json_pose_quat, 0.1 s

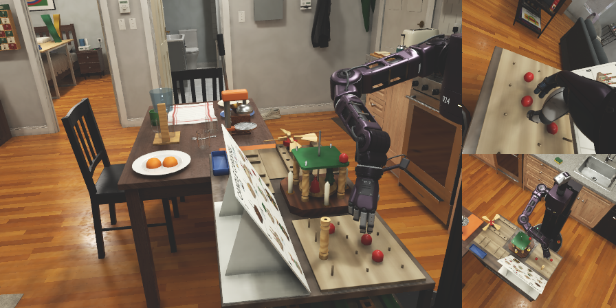R 417 172 68, -10 -16 -98, 50 84 -19, 34, tips 12 16 104, 20 62 105, 6 62 105, -8 34 55, -19 34 49. Base. Camera 800 914 617, -6 -91 -40, -99 9 -5
{"arm": {"position": [0.417, 0.172, 0.068], "rotation": [0.025, -0.264, -0.960, 0.092], "gripper": 0.034, "thumb": [0.012, 0.016, 0.104], "index": [0.020, 0.062, 0.105], "middle": [0.006, 0.062, 0.105], "ring": [-0.008, 0.034, 0.055], "little": [-0.019, 0.034, 0.049]}, "base": [0.000, 0.000, 0.000]}

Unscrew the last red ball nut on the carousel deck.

{"arm": {"position": [0.416, 0.144, 0.117], "rotation": [0.055, -0.373, -0.919, 0.115], "thumb": [0.012, 0.015, 0.105], "index": [0.020, 0.063, 0.105], "little": [-0.018, 0.034, 0.049]}}
